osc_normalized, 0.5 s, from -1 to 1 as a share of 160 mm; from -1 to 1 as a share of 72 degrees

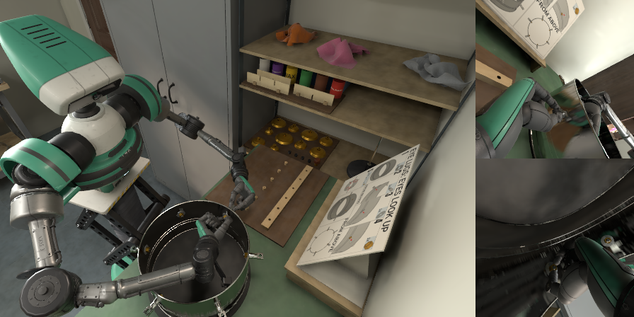R 470 -31 117, 23 97 0, -76 18 -62, 5, tips 18 32 106, 19 59 109, 7 44 63, -10 42 56, -22 42 51. L 485 9 118, -24 -97 1, -96 24 13, 0, tips 15 -38 124, 16 -53 125, 6 -45 63, -10 -43 56, -22 -42 51. Base. Camera 671 -490 833, -24 69 -68, 94 33 0

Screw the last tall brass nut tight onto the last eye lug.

[-0.003, 0.002, -0.022, -0.128, -0.510, 0.000, 0.79, 0.000, -0.012, -0.002, -0.007, 0.031, -0.005, 0.000, -0.009, 0.059, 0.002, -0.017, 0.039, -0.005, -0.003, 0.022, -0.010, 0.001, -0.018, 0.157, 0.632, -0.004, 1.00, 0.000, 0.000, 0.000, 0.000, 0.000, 0.000, 0.000, 0.000, 0.000, 0.000, 0.000, 0.000, 0.000, 0.000, 0.000, 0.000, 0.000, 0.000]
